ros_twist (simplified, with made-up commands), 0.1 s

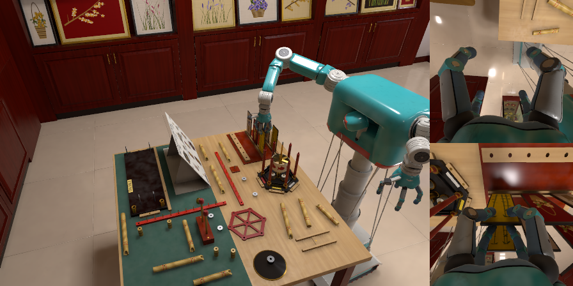R 394 -385 169, -1 0 -100, -79 -62 0, 30, tips 0 -22 123, 21 0 123, 0 22 123, -21 0 123. L 314 403 343, -1 -1 -100, 67 -74 0, 106, tips 0 60 123, 59 0 123, 0 -60 124, -60 0 123. Base. Camera 1228 865 1178, -31 -74 -59, -92 40 -2

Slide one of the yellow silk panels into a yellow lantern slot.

right_twist: {linear: {x: 0.000, y: 0.000, z: 0.000}, angular: {x: 0.00, y: 0.00, z: 0.00}}
right_gripper: {position: 0.029}
right_thumb: {thumb_x: 0.000, thumb_y: 0.012, thumb_z: 0.002}
right_index: {index_x: -0.020, index_y: 0.000, index_z: 0.002}
right_middle: {middle_x: 0.000, middle_y: -0.021, middle_z: 0.000}
right_ring: {ring_x: 0.012, ring_y: 0.000, ring_z: 0.003}
left_twist: {linear: {x: 0.000, y: 0.000, z: 0.000}, angular: {x: 0.00, y: 0.00, z: 0.00}}
left_gripper: {position: 0.106}
left_thumb: {thumb_x: 0.000, thumb_y: 0.000, thumb_z: 0.000}
left_index: {index_x: 0.000, index_y: 0.000, index_z: 0.000}
left_middle: {middle_x: 0.000, middle_y: 0.000, middle_z: 0.000}
left_ring: {ring_x: 0.000, ring_y: 0.000, ring_z: 0.000}
cmd_vel: {linear: {x: 0.000, y: 0.000}, angular: {z: 0.00}}
